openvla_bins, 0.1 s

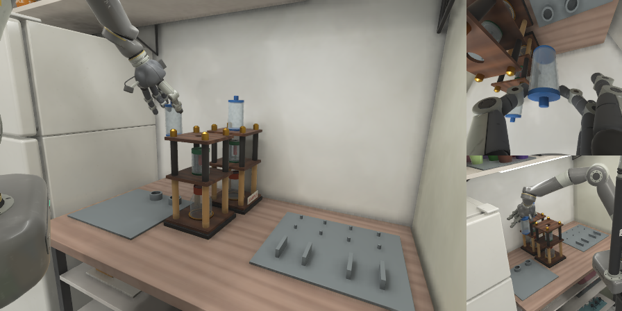R -222 -176 936, 42 70 57, -66 -19 73, 54, tips 0 -40 175, 30 97 176, 0 37 178, -30 102 174. Base. Camera 417, 2 -98 -21

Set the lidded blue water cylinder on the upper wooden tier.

134 115 119 128 128 128 66 128 128 128 128 128 128 128 128 128 128 128 128 128 128 128
